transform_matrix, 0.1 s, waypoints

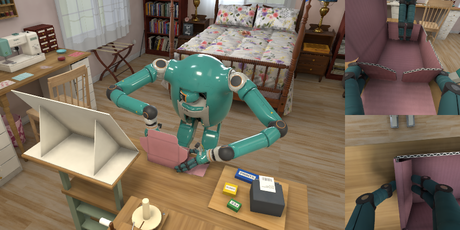R 467 -93 21, 0 7 -100, 4 100 7, 26, tips 0 -18 145, 12 25 147, -12 25 147. L 471 72 23, 0 -88 -47, -100 -1 1, 122, tips 0 64 146, 12 -78 144, -12 -73 145. Base. Camera 1393 394 884, -79 -33 -52, -39 92 1
right matrix: -0.999 0.036 0.000 0.467 0.036 0.997 0.073 -0.093 0.003 0.073 -0.997 0.021; gripper: 0.026; thumb: 0.000 -0.018 0.145; index: 0.012 0.025 0.147; middle: -0.012 0.025 0.147
left matrix: 0.016 -1.000 -0.002 0.471 -0.470 -0.005 -0.882 0.072 0.882 0.015 -0.470 0.023; gripper: 0.122; thumb: 0.000 0.064 0.146; index: 0.012 -0.078 0.144; middle: -0.012 -0.073 0.145
base: 0.000 0.000 0.000

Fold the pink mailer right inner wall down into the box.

right matrix: -0.999 0.036 0.007 0.467 0.036 0.967 0.253 -0.095 0.003 0.253 -0.968 0.023; gripper: 0.000; thumb: 0.000 0.003 0.136; index: 0.012 0.006 0.140; middle: -0.012 0.005 0.140
left matrix: 0.016 -1.000 -0.004 0.471 -0.471 -0.005 -0.882 0.073 0.882 0.016 -0.471 0.022; gripper: 0.108; thumb: 0.000 0.056 0.147; index: 0.012 -0.074 0.146; middle: -0.012 -0.066 0.147
